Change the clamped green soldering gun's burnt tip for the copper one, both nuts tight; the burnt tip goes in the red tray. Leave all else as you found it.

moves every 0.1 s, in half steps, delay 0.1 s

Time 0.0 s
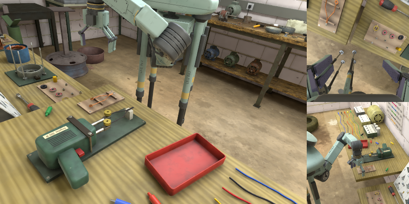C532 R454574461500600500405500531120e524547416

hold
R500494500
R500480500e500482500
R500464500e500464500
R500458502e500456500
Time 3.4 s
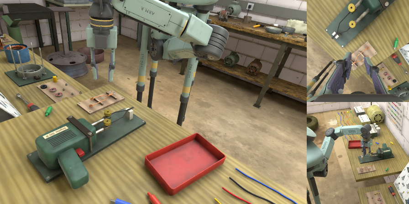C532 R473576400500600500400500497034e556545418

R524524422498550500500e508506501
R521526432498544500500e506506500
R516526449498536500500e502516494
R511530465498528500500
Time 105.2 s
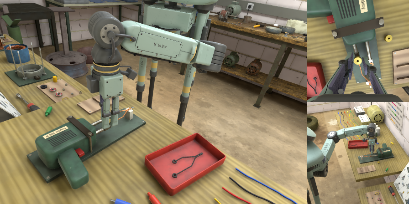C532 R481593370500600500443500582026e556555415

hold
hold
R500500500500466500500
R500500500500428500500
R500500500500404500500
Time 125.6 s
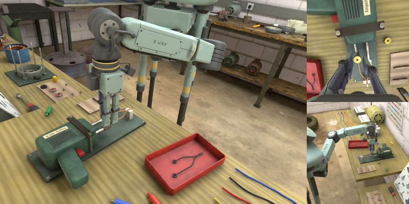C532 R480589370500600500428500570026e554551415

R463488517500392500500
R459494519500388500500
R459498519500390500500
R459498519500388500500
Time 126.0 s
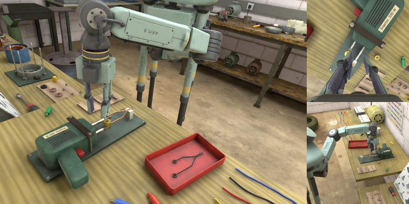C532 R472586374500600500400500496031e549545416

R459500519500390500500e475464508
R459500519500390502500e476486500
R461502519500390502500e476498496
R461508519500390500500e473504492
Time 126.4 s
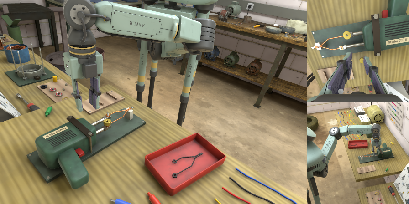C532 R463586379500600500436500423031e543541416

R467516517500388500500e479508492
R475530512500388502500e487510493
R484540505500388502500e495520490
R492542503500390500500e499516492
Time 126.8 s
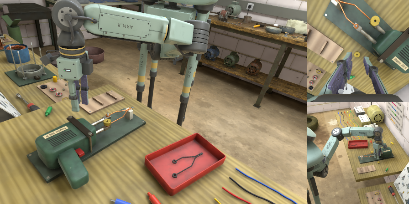C532 R456591382500600500515500401031e539544414

R496538502500400500500e504502500
R500532502500420500500e506518494
R502518500500452500500e505526492
hold
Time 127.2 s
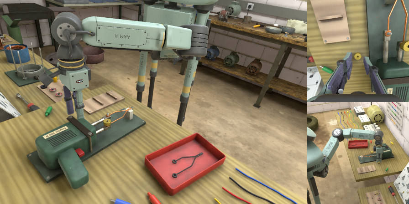C532 R456599382500600500573500432031e540547413

hold
hold
R498514500500500502497
R498526500
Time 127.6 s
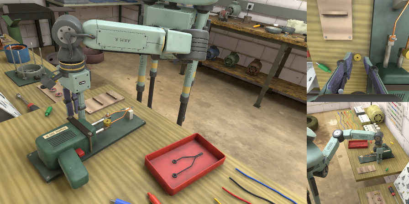C532 R456599382500600500575500434031e540548413

R500526500500500500500
R500518500
R500510502
hold
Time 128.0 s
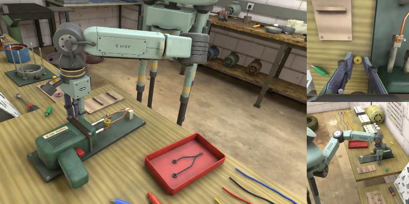C532 R456604382500600500575500434028e541550412

hold
R500500500500500500484
hold
hold
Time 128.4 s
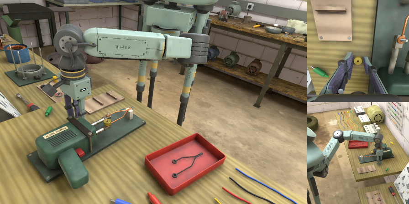C532 R456605382500600500575500434025e541550412

hold
hold
hold
hold
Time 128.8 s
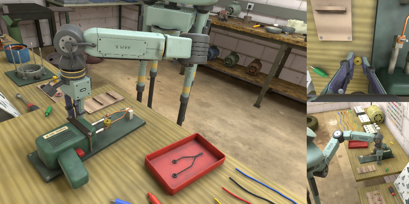C532 R456605382500600500575500434019e541550412

hold
hold
hold
R500478500500484500500
R500458500500464500500
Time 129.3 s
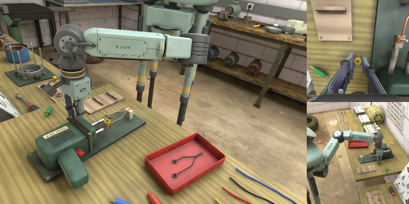C532 R456604382500600500576500435019e541549412

R500444500500432500500
R504442500500404500500e494480506
R514444499500392500500e503480508
R524450498500388500500e513486509
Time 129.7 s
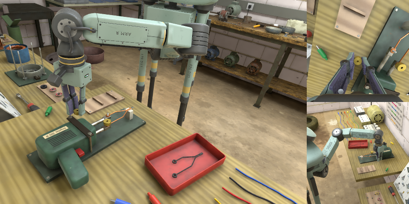C532 R456592382500600500599500488019e541543415

R540466499500388500500e529488512
R554486498502388500500e543496513
R560496497502388500500e549500514
R560502497502390500500e548490520
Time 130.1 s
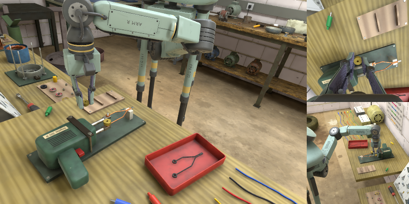C532 R466586382500600500575501566019e549541418

R556506498500394500500e548496518
R550508498500402500500e543506515
R538516497500420500500e531504512
R520518498502444500500
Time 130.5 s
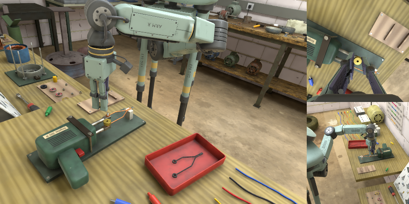C532 R478588381499600499508501600019e558541421

R506512502502470500500
hold
R500500500
hold
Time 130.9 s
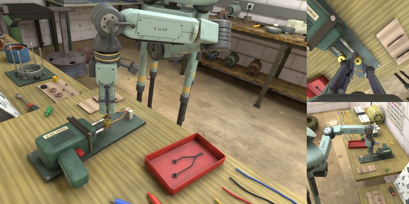C532 R479590381499600500488500599019e559541422

R500500500500498500500
R500502500500488498500
R500504498500480498500
R498506498498484500500
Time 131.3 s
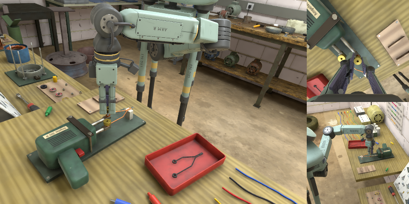C532 R479590381500600500481500598019e559540422

R498508500
R500510500
R500512500
hold
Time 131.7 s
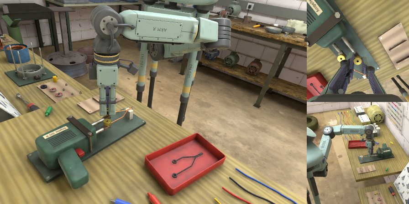C532 R479592381500600499478501597019e559540422

hold
hold
R500502498500536500500
R500502498500576500500
R500502498500600500500
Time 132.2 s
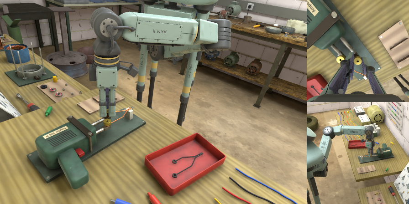C532 R479592381500600499496501600019e559542421

R500502498500614500500e503540484
R500502498500618500500
R500502498500620500500
R500502498500618500500
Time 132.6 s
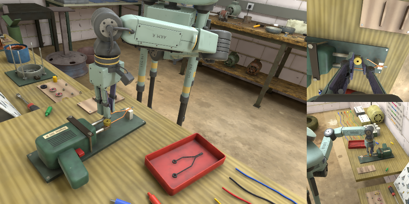C532 R479593381500600499571500570019e560550418

R500502498500620500500
R500502498500618500500e500504498
R500502498500618500500
R500502498500622500500e500494502
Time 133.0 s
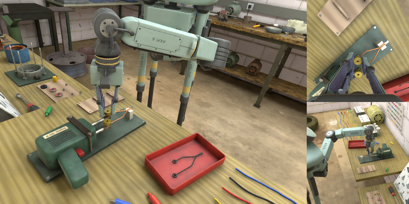C532 R479593381500600500599500487019e560553417

R500502498500618498500
R500502498500616500500e500506498
R500502498500616500500e500494502
R500502498500618500500
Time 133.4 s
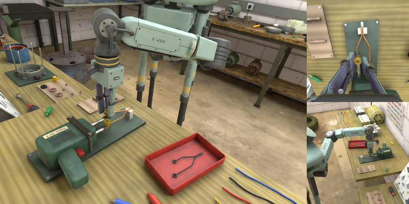C532 R479593381500600500553500415019e559552417

R500502498500620500500e500506498
R500502498500620500500e500494502
R500502498498618500500
R500502500498620500500e500496502
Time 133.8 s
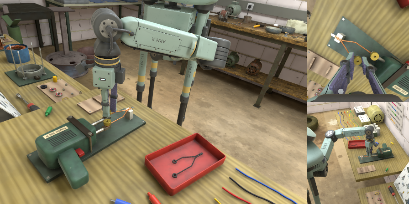C532 R479593381500600500467500406019e559553417

R500502500500618500500e500494502
R500502500500620500500
R500502500500620500500e498496500
R500500500500618500500
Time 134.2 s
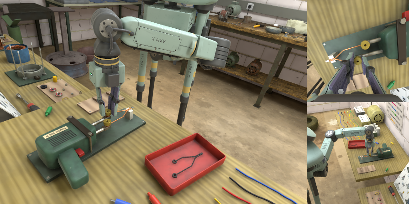C532 R479593381500600500405500468019e559552417

R500500500500616500500e500506498
R500500500500618500500e500494502
R500500500500618500500
R500500500500606500500
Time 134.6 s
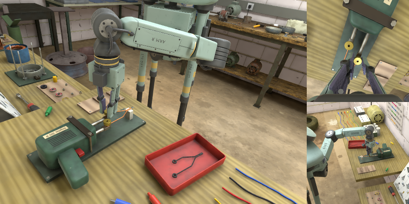C532 R479593381500600500415500553019e559553417

R500500500500588500500
R500500500498552500500
hold
R500500498500502500500
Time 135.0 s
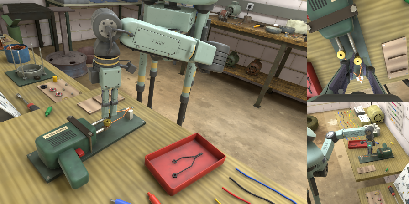C532 R479593381500600500453500588019e559556416

hold
hold
R500500498500500500510
R500500498500500500507
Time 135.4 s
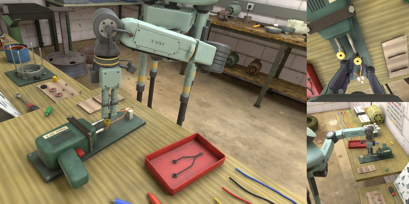C532 R479593381500600500453500588019e559556416

hold
hold
R500500502500494500500
R500500502500466500500
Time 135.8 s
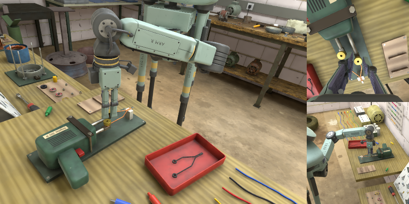C532 R479593381500600500453500588026e559556416

R500500500500432500500
R500500500500406500500
R500500498500390500500e503468512
R500500500500382500500
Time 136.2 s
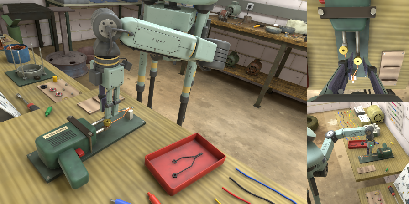C532 R479593381500600500414500550026e559551417

R500500500500382500500
R500500500500382500500
R500500498500380500500
R500500500498380500500e501484508
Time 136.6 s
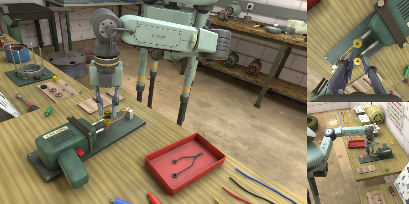C532 R479593381500600500407500464026e559544420

R500498500498384500500e500492504
R500500500500380502500e502504500
R500500500500384502500e502502500
R502500500500380500500e500498500
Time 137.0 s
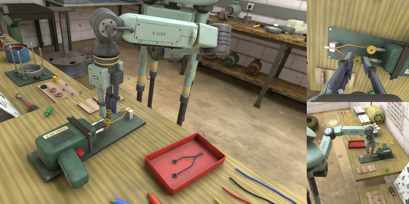C532 R479593381500600500470500405026e559544420

R502498500500382500500e500498500
R500500500500382500500e500502500
R500500500500384500500e502504500
R500500500500382500500
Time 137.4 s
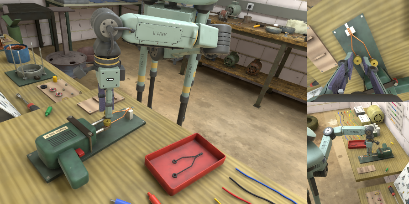C532 R479593381500600500555500416026e559544420

R500500500500382500500e500500500
R500500500500380500500e502502500
R500500500500382500500e502508498
R502498500500384500500
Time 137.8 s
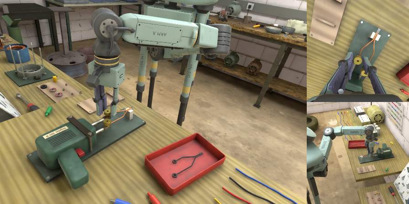C532 R479593381500600500600500491026e559543420

R500500500500382500500e502502500
R500500500500382500500e500498500
R498502500500380500500e500508496
R500500500500380500500e500500500
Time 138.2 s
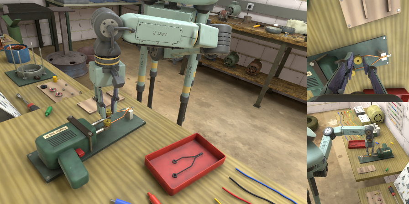C532 R479593381500600500569500572026e559543420

R500500502500386500500
R500498502500396500500
R500498500500414500486
R500500498500446500500
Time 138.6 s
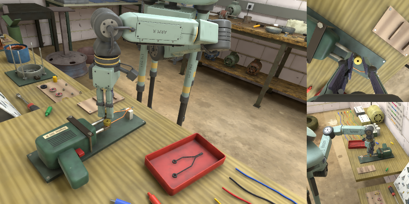C532 R479592381500600500496500600026e559538423

R500500500500482500500
R500500500500526500500
R500500498500566500500e505528488
R500500498500596500500
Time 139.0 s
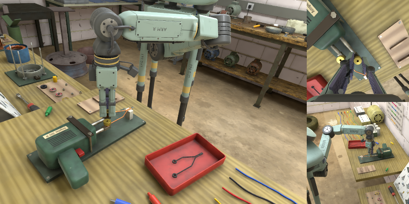C532 R479592381500600500495500600020e559540422

R500500498500614500500
R500500498500616500500
R500500498500620500500
R500500498500620500500
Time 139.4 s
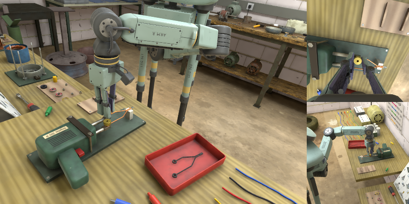C532 R479592381500600500571500571019e559547419

R500500498500618500500e501538486
R500500498500620500500
R500500498500620500500e500506498
R500500498500616500500
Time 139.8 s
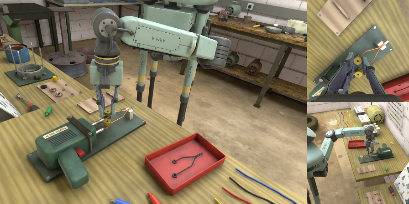C532 R479592381500600500599500489019e559552417

R500500498500620500500e500504498
R500500498500620500500e500494502
R500500498500618500500
R500500498500618500500e500496502
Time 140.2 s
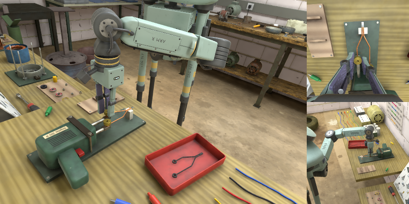C532 R479593381500600500554500416019e559553417

R500500498500618500500e500492502
R500500498500620500500
R500500498500620500500e500500500
R500500498500620500500e500496502
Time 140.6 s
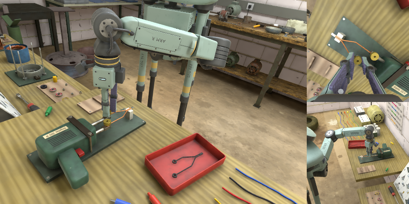C532 R479593381500600500467500405019e559552417

R500500498500616500500e498502498
R500500498500620500500e500496502
R500500500500620500500
R500500500500620500500e500496502
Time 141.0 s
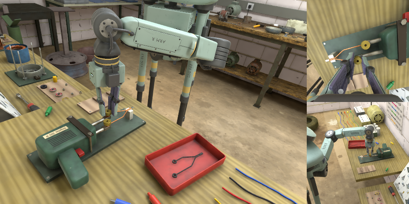C532 R479593381500600500406500466019e559553417

R500500500498618500500e500492502
R500500500498616500500
R500500498500614500500
R500500498500604500500
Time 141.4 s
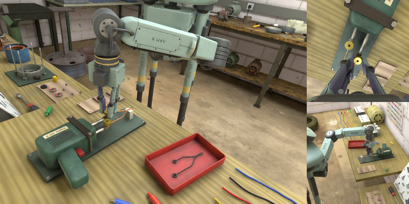C532 R479593381500600500414500551019e559555416

R500500498500586500500
R500500498498554500500
R500500498498524500510
R500500498500508500507
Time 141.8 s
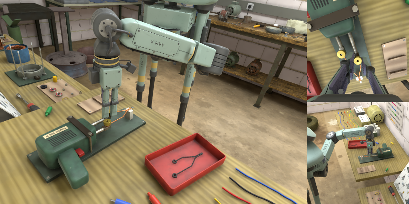C532 R479593381500600500452500588019e559558415

R500502500500502500500
hold
hold
hold
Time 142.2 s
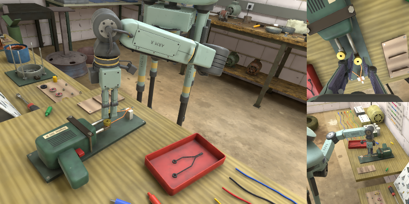C532 R479593381500600500454500589026e559558415

R500500500500466500500
R500498500500428500500
R500498500500404500500
R500500500500390500500
